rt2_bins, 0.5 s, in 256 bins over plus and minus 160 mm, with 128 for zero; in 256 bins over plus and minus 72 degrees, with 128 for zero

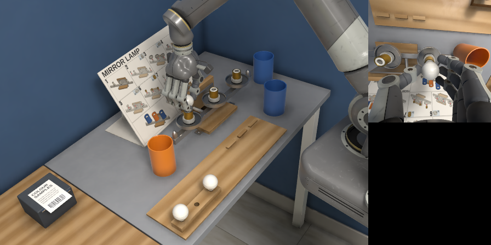R 623 112 173, -1 3 -100, -17 99 3, 40, tips 0 -31 176, 30 27 177, 0 32 178, -30 27 177. Base. Camera -240 796 948, 62 -48 -62, -66 -75 -9

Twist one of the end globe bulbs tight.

0 128 128 127 128 128 24 213 128 129 128 128 128 128 128 127 128 128 126 128 128 128 128
